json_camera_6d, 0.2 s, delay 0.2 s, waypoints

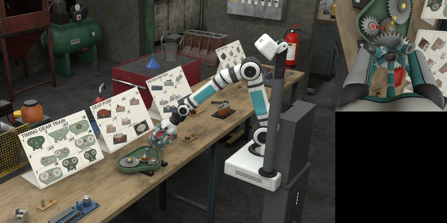R -50 161 2342, -55 71 44, -10 -58 81, 30, tips 0 -25 147, 23 -8 146, 14 19 147, -13 18 146, -22 -8 147. Base. Camera 1247, 0 -91 -41
{"arm": {"position": [-0.050, 0.161, 2.342], "rotation": [-0.829, -0.402, -0.390, -0.098, -0.582, 0.808], "gripper": 0.030, "thumb": [0.000, -0.025, 0.147], "index": [0.023, -0.008, 0.146], "middle": [0.014, 0.019, 0.147], "ring": [-0.013, 0.018, 0.146], "little": [-0.022, -0.008, 0.147]}, "base": [0.000, 0.000, 0.000]}

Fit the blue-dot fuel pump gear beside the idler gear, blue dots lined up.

{"arm": {"position": [-0.067, 0.160, 2.360], "rotation": [-0.892, -0.408, -0.194, 0.039, -0.497, 0.867], "gripper": 0.016, "thumb": [0.000, 0.003, 0.130], "index": [-0.012, 0.002, 0.120], "middle": [-0.006, -0.011, 0.122], "ring": [0.008, -0.007, 0.123], "little": [0.011, -0.001, 0.125]}, "base": [0.000, 0.000, 0.000]}
